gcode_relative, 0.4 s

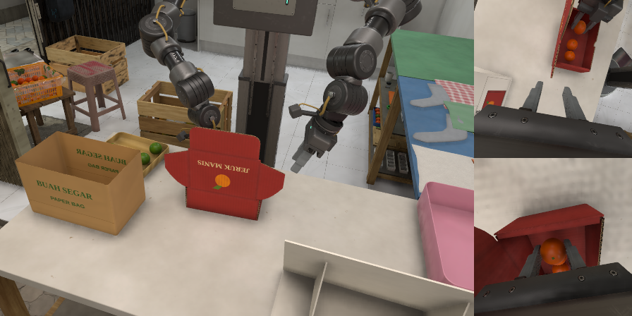R 589 -55 834, 13 14 -98, -99 -1 -13, 43. L 663 191 1000, -2 -37 -93, -100 0 2, 40. Base. Camera 1446 167 1533, -81 -14 -57, -21 98 6

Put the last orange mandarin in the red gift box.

T1 G91 G1 X2.7 Y3.2 Z-31.4 A0.1 B0.3 C-0.2 S57.1
